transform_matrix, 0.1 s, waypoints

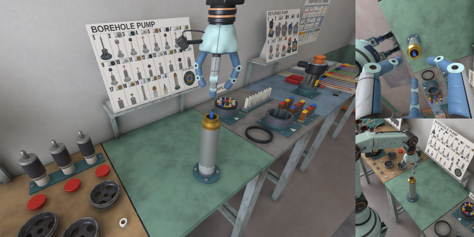R 383 -18 1152, 2 -1 -100, 65 -76 2, 60, tips 0 -38 147, 33 19 147, -33 19 147. Base. Camera 75 308 1336, 70 -46 -55, -57 -82 -3
matrix: 0.763 0.647 0.017 0.383 0.647 -0.763 -0.006 -0.018 0.009 0.015 -1.000 1.152; gripper: 0.060; thumb: 0.000 -0.038 0.147; index: 0.033 0.019 0.147; middle: -0.033 0.019 0.147
base: 0.000 0.000 0.000

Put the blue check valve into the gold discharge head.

done
